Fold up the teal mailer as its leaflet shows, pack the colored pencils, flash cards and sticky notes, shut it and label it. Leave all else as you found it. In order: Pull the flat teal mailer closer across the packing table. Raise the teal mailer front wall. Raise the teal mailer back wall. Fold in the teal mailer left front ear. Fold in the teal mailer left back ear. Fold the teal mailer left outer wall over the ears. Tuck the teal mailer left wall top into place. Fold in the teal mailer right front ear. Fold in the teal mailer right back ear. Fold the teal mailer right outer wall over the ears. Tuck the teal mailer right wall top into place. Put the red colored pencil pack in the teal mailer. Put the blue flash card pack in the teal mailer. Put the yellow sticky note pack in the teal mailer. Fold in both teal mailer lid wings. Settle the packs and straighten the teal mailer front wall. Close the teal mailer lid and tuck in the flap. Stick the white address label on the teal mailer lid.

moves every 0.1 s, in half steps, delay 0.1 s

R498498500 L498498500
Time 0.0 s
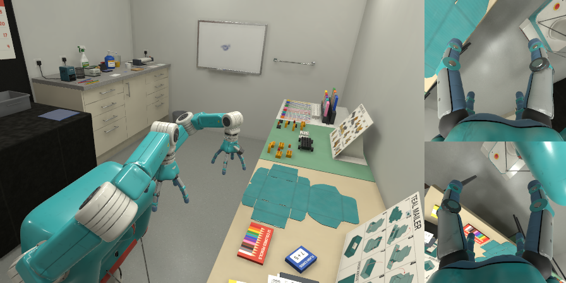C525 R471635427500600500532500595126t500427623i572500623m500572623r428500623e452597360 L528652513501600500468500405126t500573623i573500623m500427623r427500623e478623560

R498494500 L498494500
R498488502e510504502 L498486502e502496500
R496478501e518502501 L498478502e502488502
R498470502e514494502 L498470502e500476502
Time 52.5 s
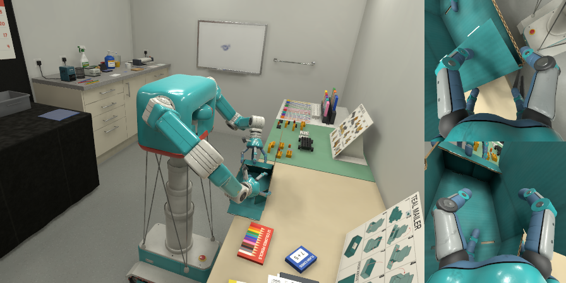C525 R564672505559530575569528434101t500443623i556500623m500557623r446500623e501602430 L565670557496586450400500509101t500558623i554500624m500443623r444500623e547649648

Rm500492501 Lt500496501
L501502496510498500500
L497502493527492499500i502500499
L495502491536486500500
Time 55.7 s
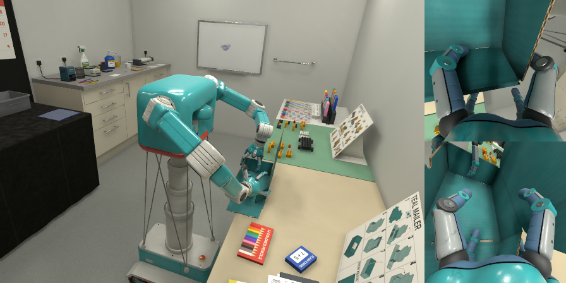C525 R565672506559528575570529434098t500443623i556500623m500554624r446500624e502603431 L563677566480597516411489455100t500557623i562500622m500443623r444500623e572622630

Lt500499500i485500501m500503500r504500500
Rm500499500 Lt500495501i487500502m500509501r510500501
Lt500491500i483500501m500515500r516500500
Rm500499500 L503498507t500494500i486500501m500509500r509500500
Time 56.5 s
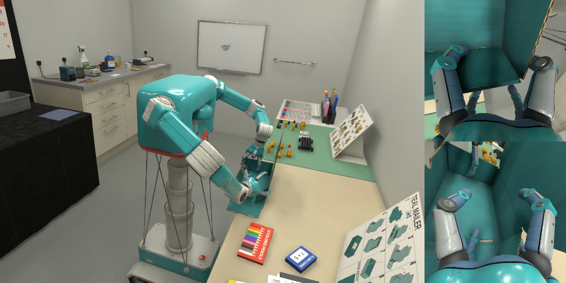C525 R565672506560527575570528434099t500443623i556500623m500556623r446500624e502603431 L564677567481597517410490457089t500554623i564500622m500452624r453500623e572622631

Lt500501500m500495500r495500500
Lt500501500m500494500r493500500
Li488500502m500496499r494500500
Rm500500501 Li486500502
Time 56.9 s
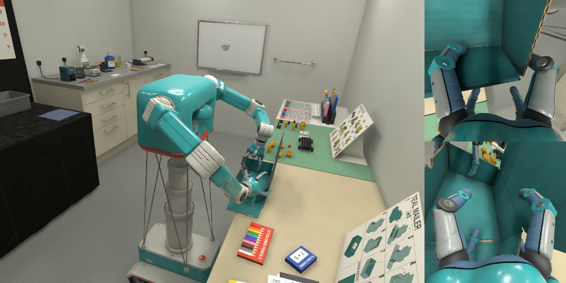C525 R565672506560527575570528434100t500443623i556500623m500556622r446500624e501603431 L565677568481597517410489458098t500556623i566500621m500445624r446500623e572621631

Li484500503
R500498500500500500500 L500498500500500500500i482500502m500499500
Li481500502
R496508497r464500483 L502498502i481500501
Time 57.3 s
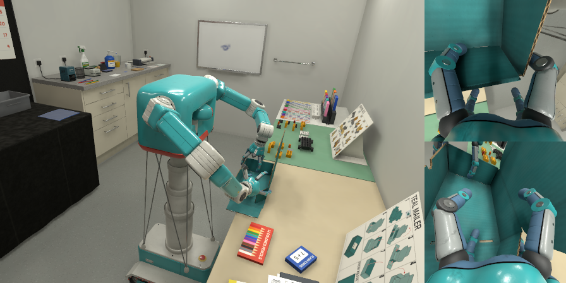C525 R566670507560526575570529434101t500443623i556500623m500557623r436500622e501603430 L565678568481597517409489459100t500557623i562500622m500443623r444500623e572622631

Rr470500485 Li483500501
Rr471500486 Li482500501
Rr473500488 Li482500501
R486530487493500503500r474500489 L503496507i481500501
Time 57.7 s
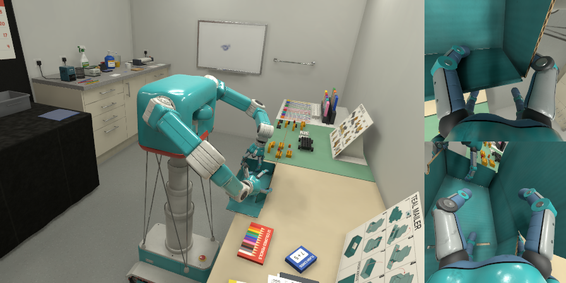C525 R566670507560526576570529435100t500443623i556500623m500556623r435500622e502603430 L565678567481597517409489459101t500557623i560500623m500443623r444500623e572622631

R477552478487502504500r475500490 L504494511502494498500
R476558476487502504500r474500489 L504494511t500499500i481500501
Rm500499500 L505496509502496498500i480500501
R489540480m500497500r461500486 Li479500501
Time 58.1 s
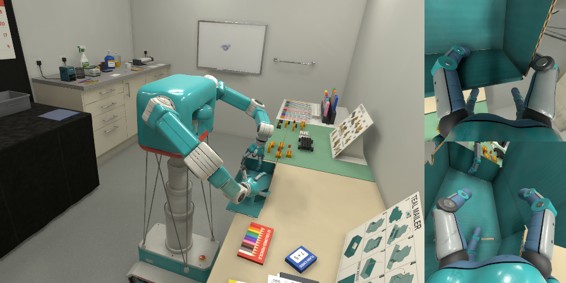C525 R564673506560528575569528434104t500443623i556500623m500560623r452500625e500604430 L565677568481597517410490457101t500557623i559500623m500443623r444500623e572621632

Rm500496500r458500485
Rm500495500r456500484 Li479500501
Rr455500482 L507498509t500499499i479500500
Rr454500482 L509498516i478500500
Rm500494501 L511498520502500500500
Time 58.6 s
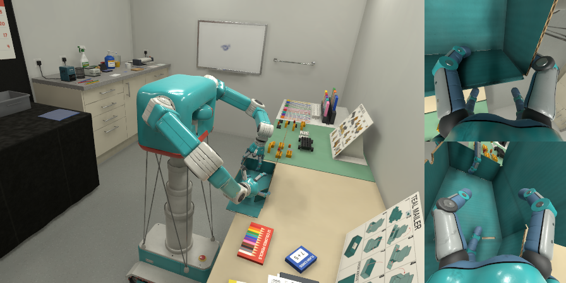C525 R564673506560529575569528434103t500443623i556500623m500559623r453500625e500604430 L565677569481597517410490458100t500557623i558500623m500443623r444500623e572621632

L514498523t500499500
Rm500493501 L514498523t500500501i477500500
Rm500493500
Li476500500
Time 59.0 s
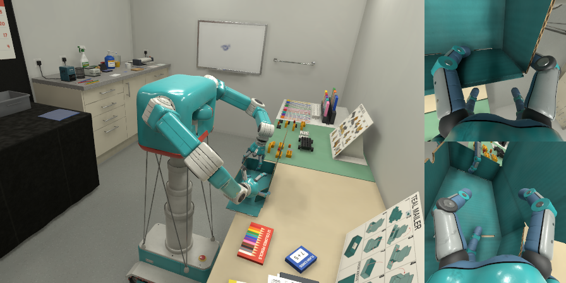C525 R564673506560529575569528433101t500443623i556500623m500557623r453500625e501604430 L566677570482597518409490460099t500556623i559500623m500443623r444500623e572621633

hold
Rm500499500r453500481 L505498507
hold
Rm500503500
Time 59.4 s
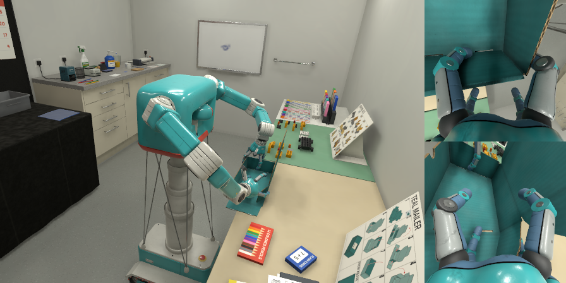C525 R564673505560530574569528433096t500443623i556500623m500552623r453500625e500604430 L567677571482597517409490459100t500557623i556500623m500443623r444500623e572621634

Rm500504500
hold
Li480500500
hold
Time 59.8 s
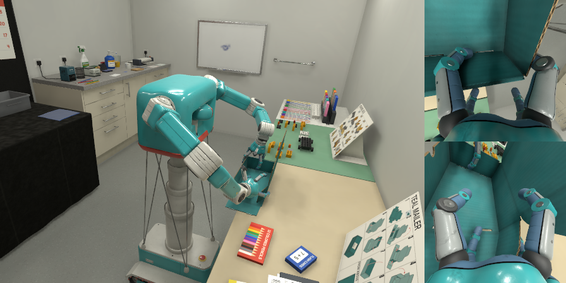C525 R564673505560530574569527433100t500443623i556500623m500556623r453500625e500604430 L567677571482597517409490459100t500557623i555500623m500443623r444500623e572620635

Li481500500
Li482500500
Rr452500481 L505500507502498500500
L508500512i483500500
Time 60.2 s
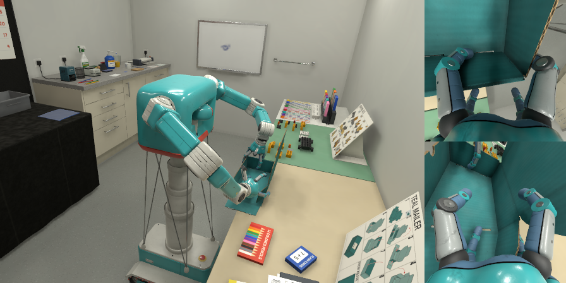C525 R564673505560530574569527433100t500443623i556500623m500556623r453500625e500604430 L567677571482597517409490459100t500557623i554500623m500443623r444500623e572620635

L509498516502498500500
L511498518502500500500i483500500
L511500518i483500500
Li483500500
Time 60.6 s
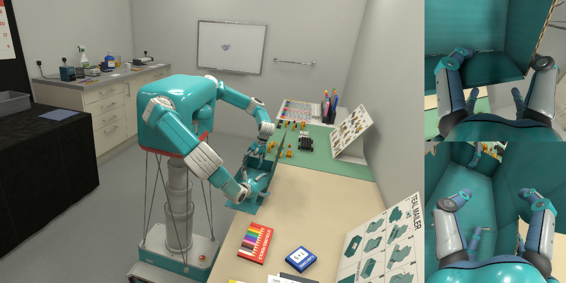C525 R564673505560530574569527433100t500443623i556500623m500556623r453500625e500604430 L568677573482597517409490461100t500557623i557500623m500443623r444500623e572620636

Li482500500
hold
Rr452500480
hold
L512500512502500500500i480500500
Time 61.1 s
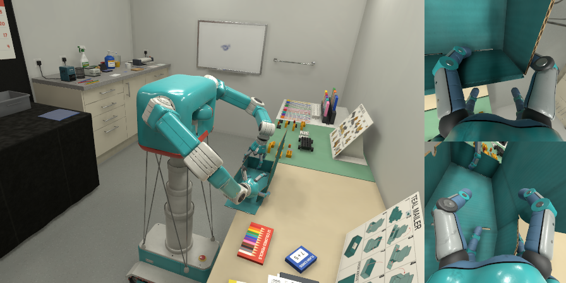C525 R564673505560529574569528433100t500443623i556500623m500556623r453500625e500604430 L568677573482597518408490461100t500556623i558500623m500443623r444500623e572620636

L513500508
L506498499500498498500
L501494492i480500500
L498492487
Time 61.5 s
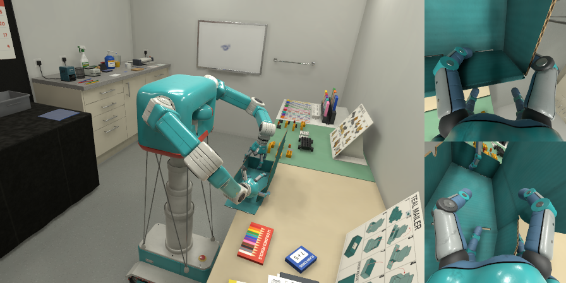C525 R564673506560529574569527433100t500443623i556500623m500556623r453500625e500604430 L569677572483597518408490463100t500556623i554500623m500443623r444500623e573620635

L496492485
Li487500500
Li492500500
Li497500500
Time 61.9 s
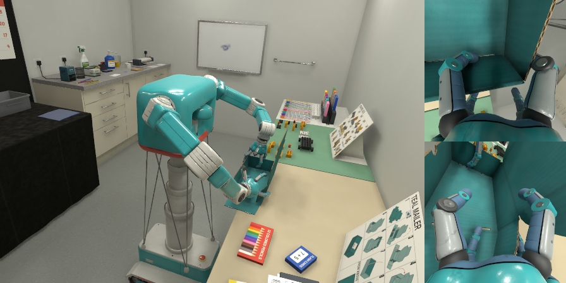C525 R564673506560530574569527433100t500443623i556500623m500556623r453500625e500604430 L568676571483597518408491462100t500557623i546500624m500443623r444500623e573620633

Li499500500
L501498496t500501500i501500500
L499496492i502500500
L500494488i504500500
L498494486i507500500
L498494487i508500500
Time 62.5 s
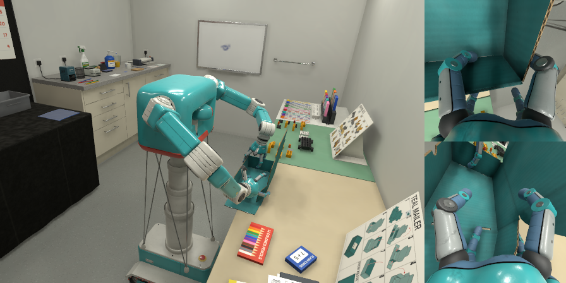C525 R564673506560530574569527433100t500443623i556500623m500556623r453500625e500604430 L568676570483597518408491462101t500557623i548500624m500443623r444500623e573620632

Lt500499499i507500499
hold
hold
L503472507497500491500i501500500
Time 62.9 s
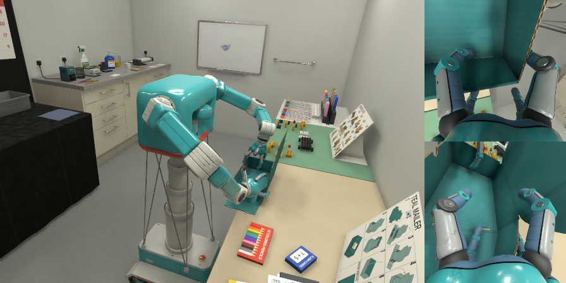C525 R564673506560530574569527433100t500443623i556500623m500556623r453500625e500604430 L567675568483597518408491462100t500557623i556500623m500443623r444500623e573620631

L504446513493500483500
L512440514489500482500t500500501
L521448510484500485500
L536466502484500489500
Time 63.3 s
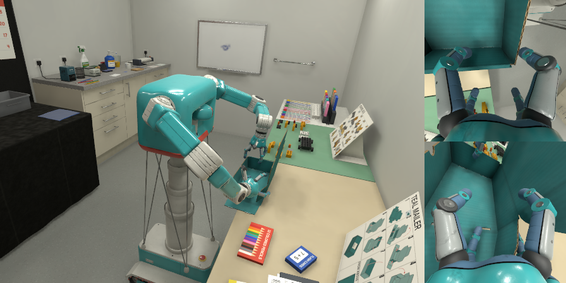C525 R564673506560530574569527433100t500443623i556500623m500556623r453500625e500604430 L569665571494599511407499462100t500557623i557500623m500443623r444500623e574614638

L551486497485500493500
L556498491489500496500
L550504490492500497500
L534510492
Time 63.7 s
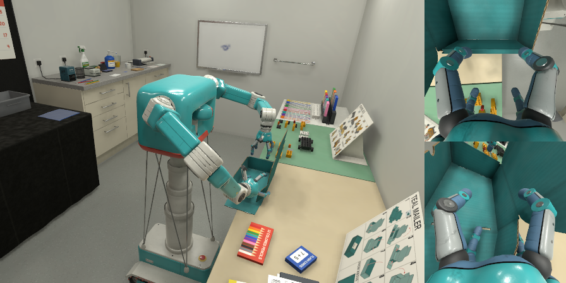C525 R564673506560530574569527433100t500443623i556500623m500556623r453500625e500604430 L580662570499600501407499462100t500557623i557500623m500443623r444500623e574612642

L515516495500500498500
L505520497
L503522496
L502522498
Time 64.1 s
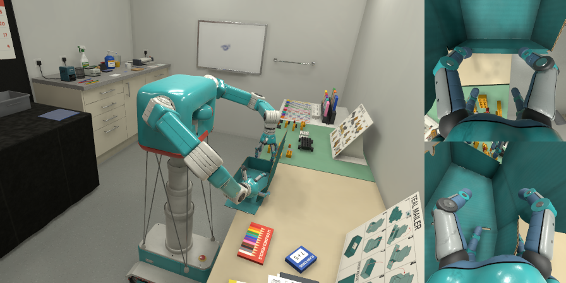C525 R564673506560530574569527433100t500443623i556500623m500556623r453500625e500604430 L583665569501600499407500462100t500557623i556500623m500443623r444500623e574614641

L502526502
L502526502
hold
Li501500501
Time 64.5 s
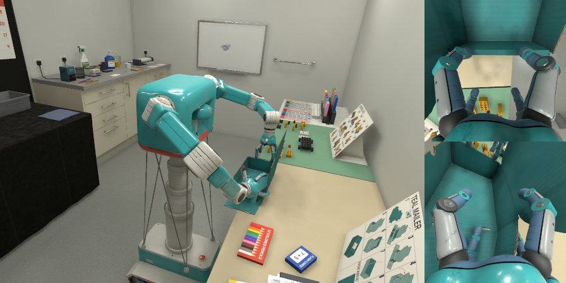C525 R564673506560529574569527433100t500443623i556500623m500556623r453500625e500604430 L583666569500600497407499463101t500557623i556500622m500443623r444500623e573614642

Li502500501
hold
R490532488
R490520488497500506500 Lt500499501
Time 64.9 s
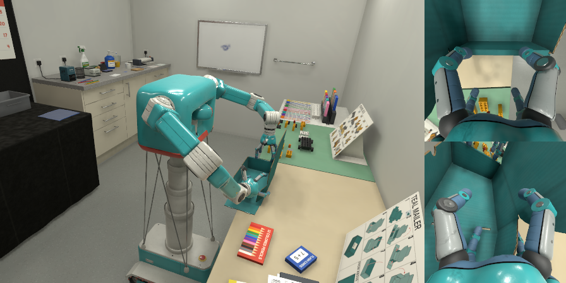C525 R564673506560530574569527433100t500443623i556500623m500556623r452500625e500604430 L583666569500600497407499463101t500557623i556500623m500443623r444500623e573614642

R488510486499500508500
R485502479
R481498470 Lt500498501
R476500453497500504500e483470483 Li503500502
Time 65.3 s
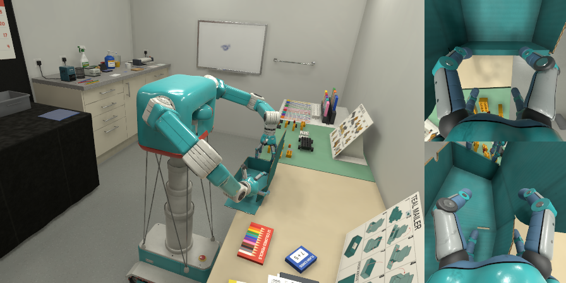C525 R563671504560531574568529433100t500443623i556500623m500556623r439500622e499601429 L583666569500600496407498463101t500557623i556500623m500443623r444500623e573614642

R472502438r468500485
R468502427499500506500r473500488
R465498423499500508500r478500490 Lt500498500
R464488425499500506500r482500492 L499520504
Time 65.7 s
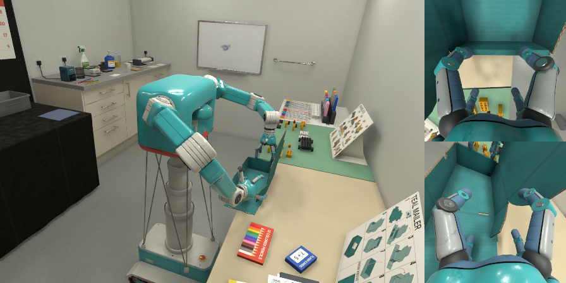C525 R556668490559532574567532433100t500443623i556500623m500556623r425500619e493592423 L583666569500600496407499463101t500557623i556500624m500443623r444500623e573614642

R465486435499500506500r488500494 L500510502i504500501
R470490452497498506500r497500498e463478481 L502486502i504500500e508484489
R475496471495498507500r505500503e464486484 L500468500508506501500
R472498483490498508500r520500508e473488489 L493466493504522501500t500501500i500500499
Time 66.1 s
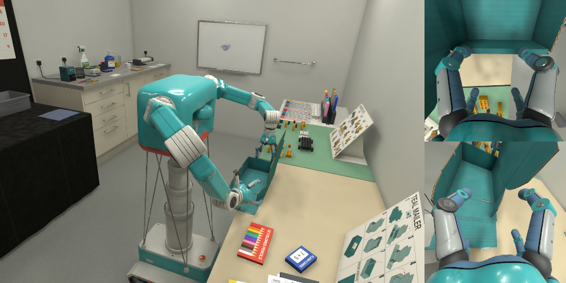C525 R549666480557536574566534433100t500443623i556500623m500556623r417500615e485586419 L584663569500600499406500465099t500556623i559500624m500443623r444500623e574612641

R473496491488498508500r524500508e477484492 L484478487502546500500i498500499
R476498498486498508500r521500506e485482495 L479488480502574500500
R480500501487498506500e494480499 L476494474502592500500
R482500501487500506500r506500501e494480499 L475494469500600502500
